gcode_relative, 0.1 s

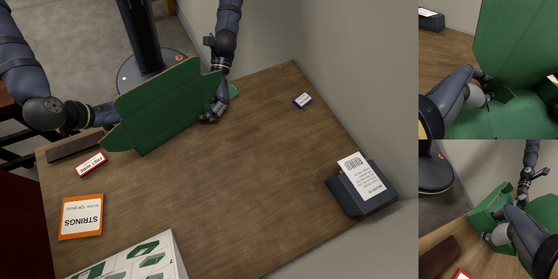R 603 -262 35, 22 9 -97, -36 93 0, 5, tips 16 34 125, 23 56 125, 6 52 124, -10 43 54, -22 42 51. L 655 -38 33, 13 -81 -58, -99 -15 0, 10, tips 14 -37 122, 23 -62 125, 6 -62 124, -10 -42 57, -22 -42 51. Base. Camera 957 -207 631, -32 23 -92, 48 87 5

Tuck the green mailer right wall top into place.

T1 G91 G1 X-0.1 Y0.6 Z0.0 A0.0 B0.0 C0.0 S0.0
T2 G91 G1 X-0.1 Y0.5 Z0.1 A0.0 B0.0 C0.0 S14.4
T2 M100 (index) 0.2 -1.2 0.4
T2 M100 (middle) 0.1 -1.4 0.3
T2 M100 (ring) 0.1 0.2 1.4
T2 M100 (little) 0.4 0.3 2.0
